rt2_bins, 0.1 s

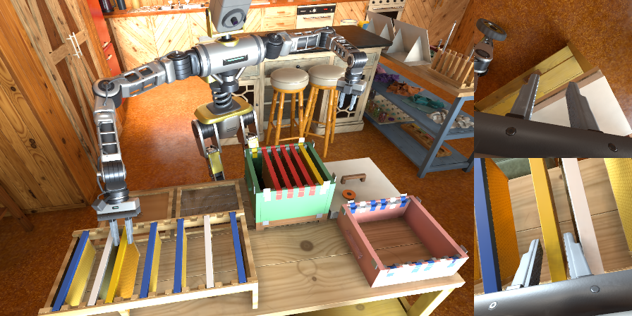R 493 -608 150, 51 -20 -84, -36 -93 0, 29. L 350 438 241, -1 1 -100, 92 39 0, 36. Base. Camera 1086 -512 821, -70 36 -62, 48 88 -4

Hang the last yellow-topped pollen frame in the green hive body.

0 128 128 128 128 128 128 255 128 128 128 128 128 128 172 128 128 128
